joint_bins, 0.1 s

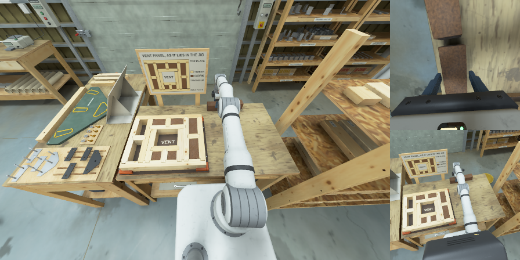R joints 4 80 26 0 71 86, 834 -58 63, 4 0 -100, -100 0 -4, 67. Torso joints 605. Base. Head -2 52. Camera -1 147 779, 62 -2 -79, -4 -100 0

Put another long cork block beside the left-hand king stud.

128 127 131 128 126 128 155 128 128 128 128 128 128
